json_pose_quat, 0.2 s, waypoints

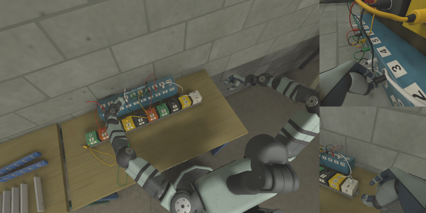R 508 -303 1069, 7 57 -82, 99 -13 -1, 16, tips 12 19 104, 13 59 105, 5 36 62, -8 34 56. L 767 339 943, 72 25 -65, -34 94 -1, 0, tips 6 -38 102, 15 -47 106, 6 -38 53, -8 -35 48. Base. Camera 124 234 1915, 45 -13 -89, -39 -92 -6
{"right": {"position": [0.508, -0.303, 1.069], "rotation": [0.201, -0.719, -0.627, -0.223], "gripper": 0.016, "thumb": [0.012, 0.019, 0.104], "index": [0.013, 0.059, 0.105], "middle": [0.005, 0.036, 0.062], "ring": [-0.008, 0.034, 0.056]}, "left": {"position": [0.767, 0.339, 0.943], "rotation": [0.415, -0.156, 0.894, 0.069], "gripper": 0.000, "thumb": [0.006, -0.038, 0.102], "index": [0.015, -0.047, 0.106], "middle": [0.006, -0.038, 0.053], "ring": [-0.008, -0.035, 0.048]}, "base": [0.000, 0.000, 0.000]}

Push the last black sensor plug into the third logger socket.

{"right": {"position": [0.507, -0.304, 1.069], "rotation": [0.201, -0.718, -0.627, -0.224]}, "left": {"position": [0.763, 0.338, 0.945], "rotation": [0.416, -0.155, 0.894, 0.070], "thumb": [0.014, -0.053, 0.096], "index": [0.017, -0.027, 0.096], "ring": [-0.008, -0.036, 0.047]}}
